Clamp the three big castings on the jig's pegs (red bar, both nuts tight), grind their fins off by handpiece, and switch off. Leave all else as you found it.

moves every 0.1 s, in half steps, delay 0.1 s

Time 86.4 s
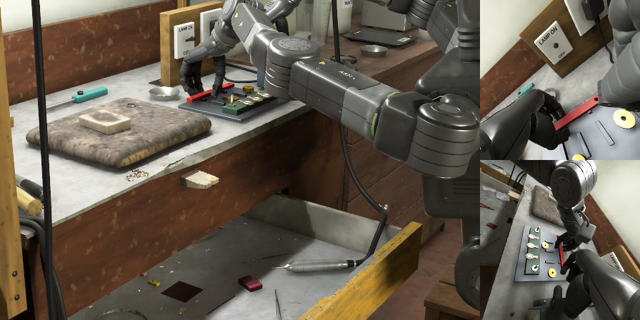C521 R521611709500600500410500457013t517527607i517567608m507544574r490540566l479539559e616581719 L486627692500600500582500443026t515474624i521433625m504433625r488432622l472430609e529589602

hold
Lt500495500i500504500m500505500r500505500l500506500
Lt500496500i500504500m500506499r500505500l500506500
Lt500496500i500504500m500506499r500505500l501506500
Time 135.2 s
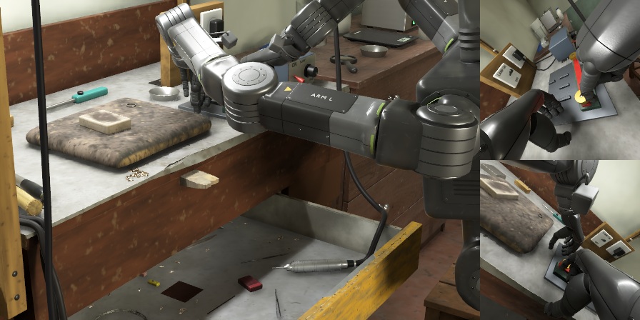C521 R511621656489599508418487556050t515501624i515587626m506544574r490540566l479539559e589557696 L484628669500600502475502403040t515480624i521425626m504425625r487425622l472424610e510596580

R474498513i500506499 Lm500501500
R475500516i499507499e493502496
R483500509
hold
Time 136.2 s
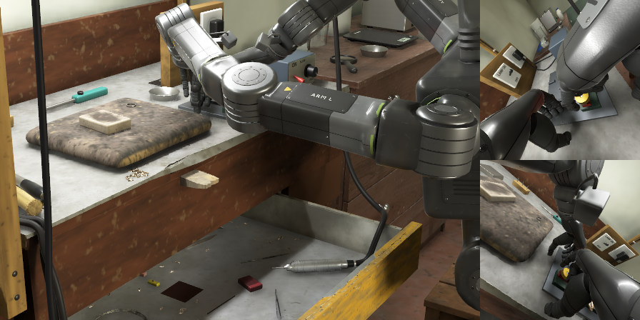C521 R506621659489599508418487556053t515501624i515593625m506544574r490540566l479539559e587558695 L484628670500600502475502403039t515480624i521426625m504426625r487425622l472424610e510596580

Li500500501
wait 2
R499478502500498500500t500504498i499493494 L495478488
R496460507500492500500t501509492i500487485 L493446480
R496462511500466496500t501513484i501487484 L493422459
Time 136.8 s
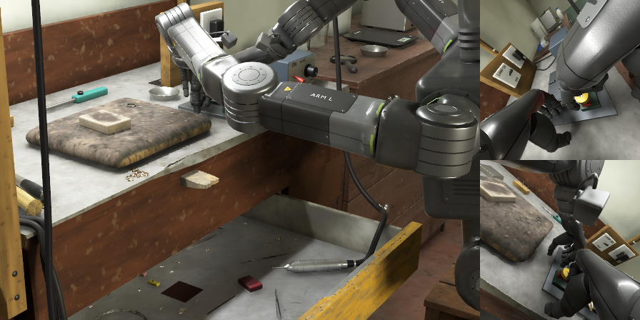C521 R505621659489599507418487556050t515502624i515590624m506544574r490540566l479539559e587558695 L484627669500600501475501403040t515480624i521425626m504426625r487425622l472424610e510596580

R496480511500438491500t501510485i502490489 L496426435
R493496517500420488500t500510490i501492496e540542555 L496450410e464488413
R489500519500414488500t500504496i500497499e532548548 L498474395
R488500521499414490500t500503499i500497500e518554540 L510490390
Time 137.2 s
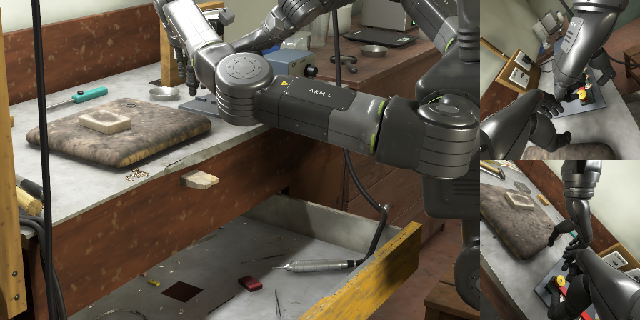C521 R504616661492600504403491523027t516517607i517574608m506544574r490540566l479539559e594561703 L483614658499600501475500403040t515480624i521426626m504426625r487425622l472424610e506591570

R487500518499416490500t500504500e497568533 L527496393
R490500517498424492500e483576525 L550498404496500500500
R494504515500436493500t500501500i500498500 L580506421488494500500
R496510511499454495500i500499500 L606510439481490501500
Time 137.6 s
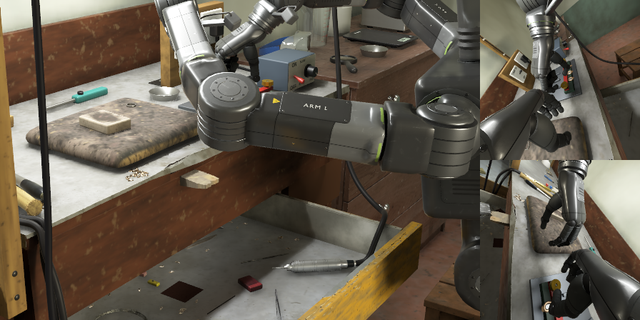C521 R502616665498600500405498468021t516522606i517571608m506544574r490540566l479539559e595573709 L487613637499600500475500403040t515480624i521426626m504426625r487425622l472424610e501593547

R497516505499476497500t501501500i500501500 L620512456480488502500
R501520503i500501500 L627514464480490502500e503480479
R502514501t500501500 L628516469483490502500e503480495
L630516470483490502500e503476506
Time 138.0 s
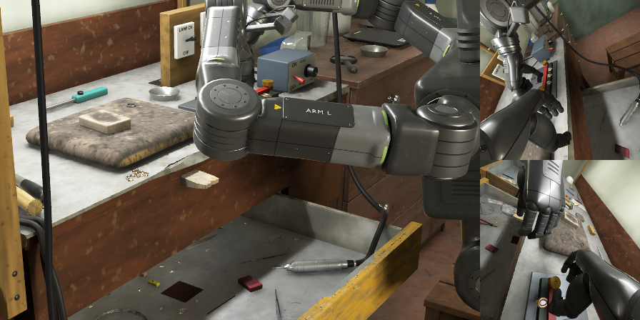C521 R501619667501600500414500449020t517523606i517571608m506544574r490540566l479539559e592580710 L509616627498599488483487402040t515480624i521426626m504426625r487425622l472424610e501592538

L627516471484490500500e503474518
L624516469484490500500
L615516471484492500500
L594510477487494502500
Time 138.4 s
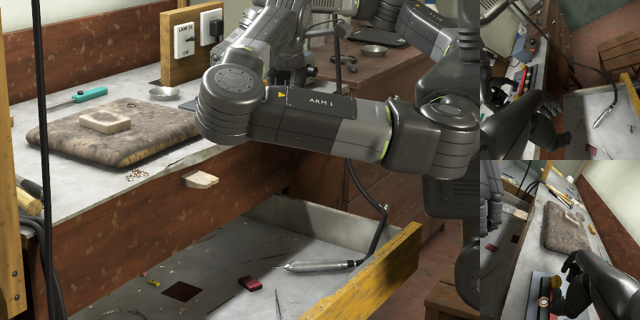C521 R501620667500600500414500449020t517523606i517571608m506544574r490540566l479539559e592580710 L534619621498597476490476403040t515480624i521426626m504426625r487425622l472424610e502587540

L554506487493496500500
hold
L502500497
hold
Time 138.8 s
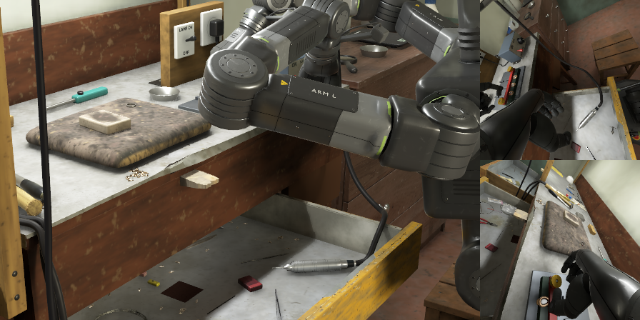C521 R501620667500600500414500449020t517523606i517571608m506544574r490540566l479539559e592580710 L546621618497596471493471405040t515480624i521426626m504426625r487425622l472424610e503583545

hold
R502504497
R501514498502498501500
R501520498
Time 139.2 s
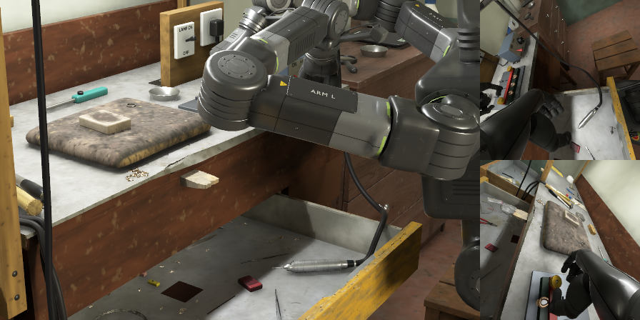C521 R501620667500600500414500449020t517523606i517571608m506544574r490540566l479539559e592580710 L546621618498596471493471405040t515480624i521426626m504426625r487425622l472424610e502583545

R501520498
R501512498
hold
hold
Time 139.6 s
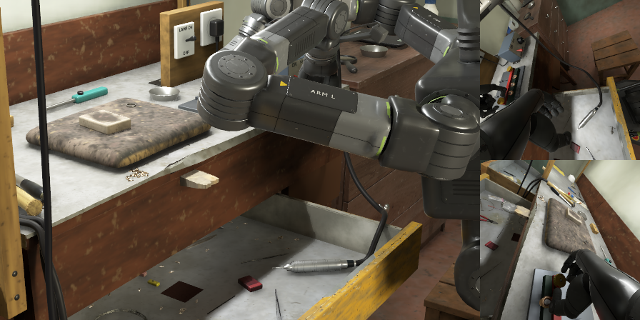C521 R501624667500600500414500449020t517523606i517571608m506544574r490540566l479539559e592582711 L546621618498596471493471405040t515480624i521426626m504426625r487425622l472424610e502583545

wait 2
Rt501504500i501495500
Rt501505500
Ri500495500
Ri500495500
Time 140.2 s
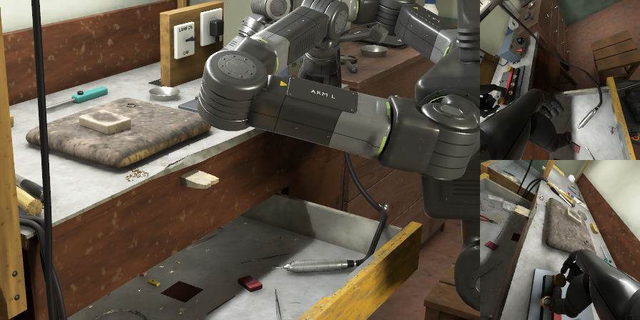C521 R501624667500600500414500449015t517526607i518567608m506544574r490540566l479539559e592582711 L546621618498596471493471405040t515480624i521426626m504426625r487425622l472424610e502583545

Rt499497500i500495500
Rt500500499i501498499 L501498498
Rt501510496i502490495m500500498r500500498l500500498
Rt502520491i504483489m500500497r500500497
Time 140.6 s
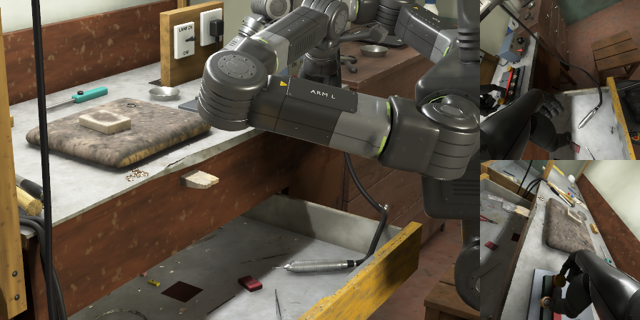C521 R501624667500600500414500449014t517525607i518564608m507544574r490540566l479539559e592582711 L546621618498596471493471405040t515480624i521426626m504426625r487425622l472424610e502583545

Rt502522490i504480487m500500497r500500497l501500497
R503498499m500500497r500500497
Rt503523489i505478487m500500497r500500497l501501498
Ri505477486m500500497r500500497l500500498
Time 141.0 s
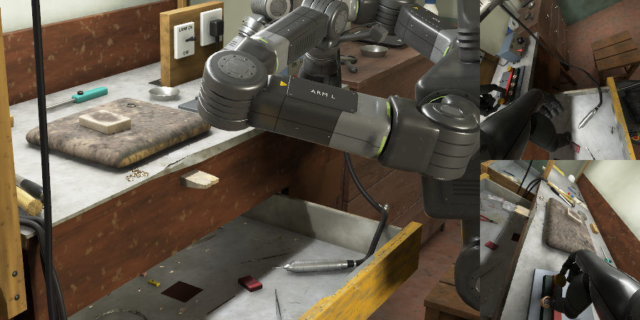C521 R501624667500600500414500449011t517528606i518564608m507544571r490540562l479539556e592582711 L546621618498596471493471405040t515480624i521426626m504426625r487425622l472424610e502583545

R501500498500512500500m500500497r500500497l500500498
R504500498500538500500
R504500498500562500500m500500497r500501497l500501498e512460495
R504500498499574502500
